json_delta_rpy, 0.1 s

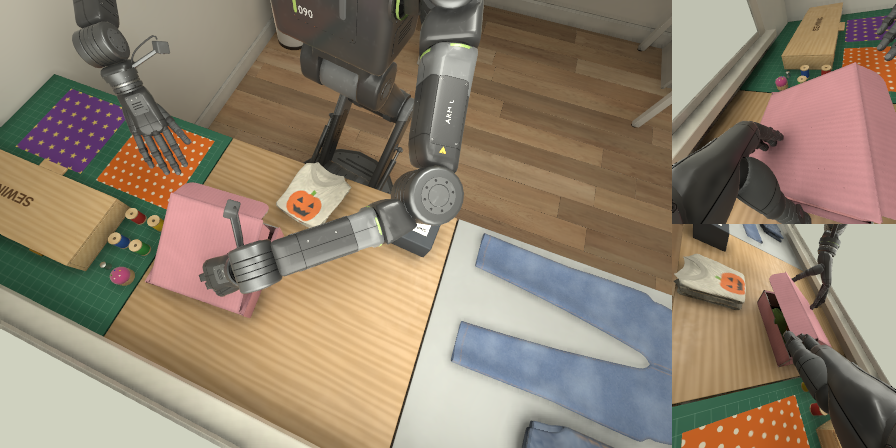R 391 -257 151, -3 -4 -100, 51 86 -5, 28, tips 55 104 74, 27 143 96, 4 151 106, -18 145 98, -40 123 85. L 544 69 122, -33 -17 -93, -74 66 15, 96, tips 15 11 123, 21 -106 124, 4 -105 125, -13 -105 122, -28 -103 103. Base. Camera 565 353 779, -30 -21 -93, -54 84 -1

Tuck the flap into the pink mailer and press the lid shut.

{"right": {"position": {"x": -12.4, "y": 8.2, "z": 6.0}, "rotation": {"roll": -0.2, "pitch": 0.1, "yaw": -2.4}, "grip": 0.27}, "left": {"position": {"x": 0.1, "y": 0.0, "z": 1.0}, "rotation": {"roll": 0.4, "pitch": 1.1, "yaw": -0.3}, "index": {"index_x": 0.2, "index_y": 2.1, "index_z": 1.0}}}
